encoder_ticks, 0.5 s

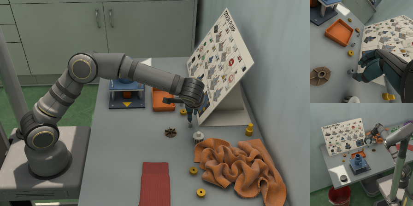R joints -25 36 -40 77 61 76 -95, 552 93 56, 0 0 -100, 34 94 0, 28, tips 13 19 104, 18 59 105, 3 60 105. Torso joints 374. Base. Camera 410 -754 809, 1 77 -63, 100 -3 -1
1761,2458,1594,2919,2744,2909,968,28,13,19,104,18,59,105,3,60,105,374,0,0,2048

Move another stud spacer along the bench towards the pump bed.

1766,2478,1616,2960,2762,2864,925,8,13,30,104,18,49,105,3,48,105,374,0,0,2048
